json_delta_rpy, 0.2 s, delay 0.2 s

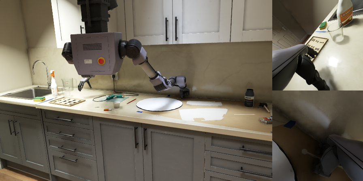R 598 -521 -2, 2 -1 -100, 97 -23 2, 6, tips 16 31 108, 22 62 110, 5 44 74, -11 40 66, -27 38 59. L 582 424 92, 8 0 -100, 71 -70 6, 96, tips 15 12 123, 26 -105 124, 5 -106 125, -16 -106 122, -40 -102 103. Base. Camera -1324 -569 536, 94 24 -23, 23 -97 -5

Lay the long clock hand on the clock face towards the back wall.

{"right": {"grip": 0.05, "thumb": {"thumb_x": 0.4, "thumb_y": 2.3, "thumb_z": -1.1}, "index": {"index_x": 0.1, "index_y": -3.7, "index_z": -0.6}}}
